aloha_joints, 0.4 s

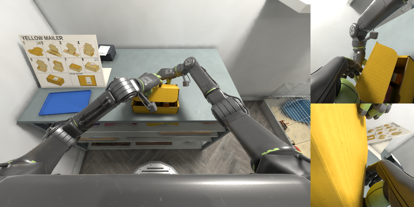R joints 53 10 -37 45 83 -68 -80, 600 -33 44, 11 24 -96, 7 97 25, 30, tips 15 25 124, 20 70 125, 4 71 125, -12 72 121, -27 74 109. L joints 37 24 -49 122 21 -76 20, 462 8 158, 32 -5 -95, -71 65 -27, 73, tips 15 -2 124, 21 -90 125, 4 -90 125, -12 -90 121, -28 -93 108. Torso joints 448. Base. Head 0 56. Camera 94 0 604, 55 0 -83, 0 -100 0
[0.641, 0.412, -0.857, 2.137, 0.365, -1.323, 0.341, 0.76, 0.015, -0.002, 0.124, 0.021, -0.090, 0.125, 0.004, -0.090, 0.125, -0.012, -0.090, 0.121, -0.028, -0.093, 0.108, 0.927, 0.167, -0.651, 0.779, 1.451, -1.191, -1.399, 0.31, 0.015, 0.025, 0.124, 0.020, 0.070, 0.125, 0.004, 0.071, 0.125, -0.012, 0.072, 0.121, -0.027, 0.074, 0.109, 0.448, 0.000, 0.000, 0.000, -0.003, 0.984]

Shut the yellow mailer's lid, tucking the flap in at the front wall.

[0.564, 0.434, -0.871, 2.092, 0.301, -1.185, 0.334, 0.75, 0.015, -0.003, 0.124, 0.021, -0.090, 0.125, 0.004, -0.089, 0.125, -0.012, -0.090, 0.121, -0.028, -0.093, 0.108, 0.928, 0.166, -0.651, 0.776, 1.451, -1.191, -1.402, 0.33, 0.015, 0.024, 0.124, 0.021, 0.070, 0.125, 0.004, 0.071, 0.125, -0.012, 0.072, 0.121, -0.027, 0.074, 0.109, 0.448, 0.000, 0.000, 0.000, -0.002, 0.984]
